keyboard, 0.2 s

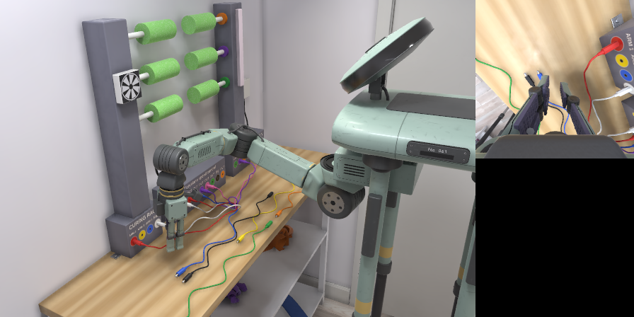R -199 662 965, -8 100 1, -50 -4 86, 19. Base. Camera 753, -1 40 92, 100 3 0

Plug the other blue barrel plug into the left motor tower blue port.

> d10 f1 s3 q8 l1
